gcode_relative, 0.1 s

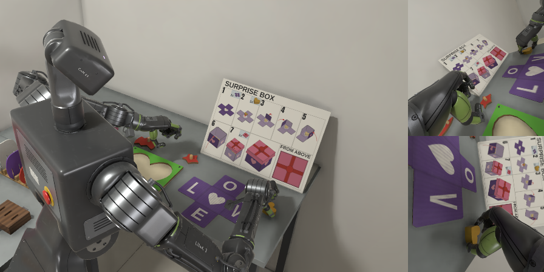R 594 -153 17, 41 -28 -87, 55 84 -1, 28, tips 15 16 124, 15 74 125, 7 43 69, -10 40 62, -21 40 56. L 465 229 110, 39 -25 -89, -83 31 -46, 22, tips 16 -21 106, 17 -73 107, 6 -43 75, -10 -40 66, -21 -39 59. Base. Camera -274 -783 1040, 54 61 -58, 77 -63 5

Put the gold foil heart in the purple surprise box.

T1 G91 G1 X-0.1 Y0.0 Z1.0 A0.0 B0.0 C0.0 S12.9
T1 M100 (middle) 0.0 0.1 -1.9
T1 M100 (ring) 0.1 0.0 -1.8
T1 M100 (little) -0.5 -0.4 -1.1
